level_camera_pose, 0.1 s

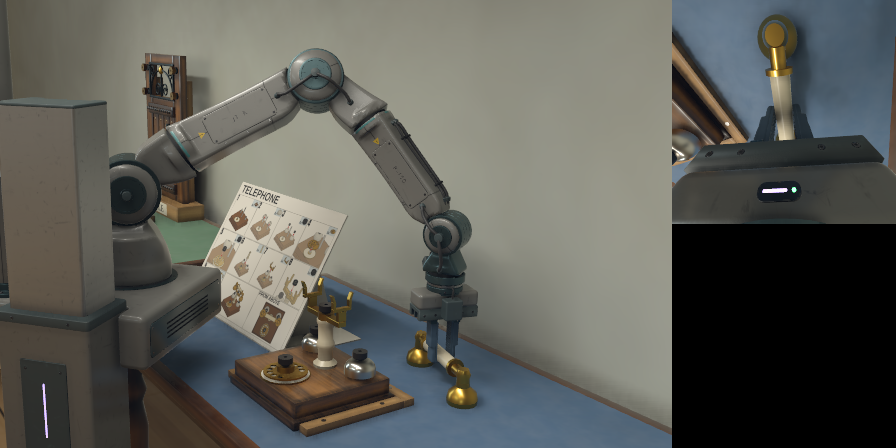R 200 552 1366, 0 100 0, 96 0 29, 23. Base. Camera 606, 0 23 97, 100 -2 0
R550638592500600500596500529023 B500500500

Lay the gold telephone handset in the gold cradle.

R550636592500600500596500529000
